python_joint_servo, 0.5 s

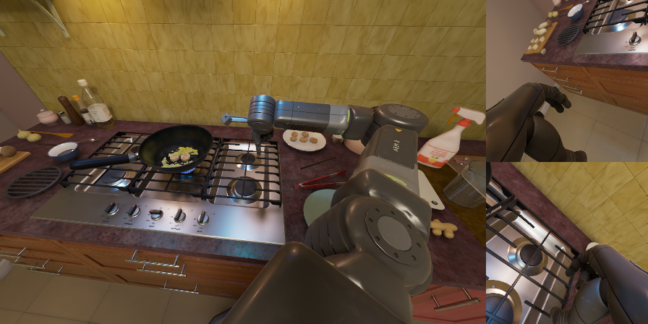R joints 104 87 -102 121 53 -92 83, 374 -485 167, -5 -7 -100, 62 -78 2, 33, tips 15 13 124, 15 80 125, 7 43 74, -10 41 66, -22 39 59. L joints 89 79 -73 133 70 -80 55, 383 292 224, 0 0 -100, -100 0 0, 68, tips 15 -5 125, 24 -88 125, 7 -89 126, -10 -41 66, -22 -39 59. Torso joints 379. Base. Head -46 42. Camera 49 -61 568, 52 -53 -67, -72 -70 0
right.servo_j([1.812, 1.522, -1.785, 2.114, 0.918, -1.604, 1.445])
right.gripper.move(0.033)
right.move_thumb(0.015, 0.013, 0.124)
right.move_index(0.015, 0.080, 0.125)
right.move_middle(0.007, 0.043, 0.074)
right.move_ring(-0.010, 0.041, 0.066)
right.move_little(-0.022, 0.039, 0.059)
left.servo_j([1.548, 1.371, -1.274, 2.322, 1.227, -1.394, 0.961])
left.gripper.move(0.068)
left.move_thumb(0.015, -0.005, 0.125)
left.move_index(0.024, -0.088, 0.125)
left.move_middle(0.007, -0.089, 0.126)
left.move_ring(-0.010, -0.041, 0.066)
left.move_little(-0.022, -0.039, 0.059)
torso.move(0.379)
base.move(0.000, 0.000, 0.000)
head.move(-0.801, 0.732)

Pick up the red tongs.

right.servo_j([1.813, 1.915, -1.782, 2.240, 0.835, -1.468, 0.966])
right.move_middle(0.007, 0.044, 0.074)
right.move_little(-0.021, 0.040, 0.058)
left.servo_j([1.548, 1.370, -1.274, 2.322, 1.226, -1.395, 0.962])
left.move_thumb(0.015, -0.006, 0.125)
left.move_middle(0.007, -0.090, 0.126)
